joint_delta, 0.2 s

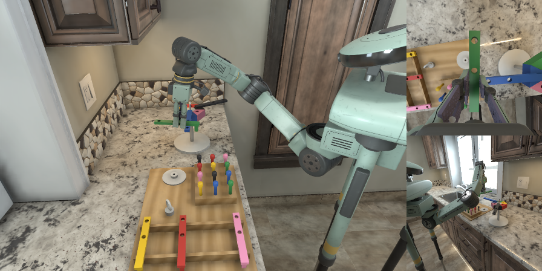R joints 18 116 -60 81 108 -115 46, 667 235 234, 13 7 -99, 46 -89 0, 19. Torso joints 602. Base. Camera 146 832 654, 49 -70 -52, -82 -57 -2

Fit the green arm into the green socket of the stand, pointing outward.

R517510488436493499322490 T499 B500500500
